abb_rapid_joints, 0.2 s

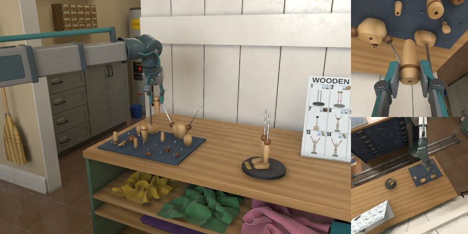R joints 25 93 118 123 18 -75 -47, 773 -268 181, 40 14 -91, -34 94 0, 28. Torso joints 703. Base. Camera -230 -880 474, 84 45 -30, 46 -89 -2
MoveAbsJ [25.4,92.8,118.4,122.5,17.9,-75.3,-46.8], vmax, fine, tool0;
g_MoveTo 27.5;
Set_torso [703.0];
Set_base [0.0,0.0,0.0];

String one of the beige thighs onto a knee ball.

MoveAbsJ [30.2,94.4,130.2,134.3,19.1,-78.2,-50.5], vmax, fine, tool0;
g_MoveTo 0.2;
Set_base [0.0,-0.1,0.0];
